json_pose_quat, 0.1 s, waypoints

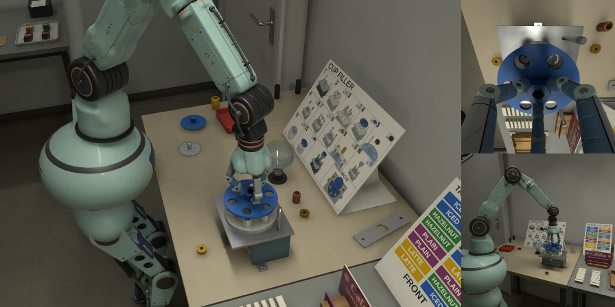R 289 -378 973, 1 0 -100, 87 -50 1, 27, tips 0 -21 145, 19 11 145, -19 11 145. Base. Camera 25 -1126 1727, 22 75 -62, 96 -29 -2
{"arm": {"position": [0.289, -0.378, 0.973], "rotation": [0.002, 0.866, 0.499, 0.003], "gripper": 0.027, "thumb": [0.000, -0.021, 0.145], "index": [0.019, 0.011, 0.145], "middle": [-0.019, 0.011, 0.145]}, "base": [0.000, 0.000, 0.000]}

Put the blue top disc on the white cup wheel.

{"arm": {"position": [0.289, -0.378, 0.961], "rotation": [0.003, 0.870, 0.492, 0.004], "gripper": 0.012, "thumb": [0.000, -0.003, 0.137], "index": [-0.005, -0.004, 0.131], "middle": [0.004, -0.003, 0.131]}}
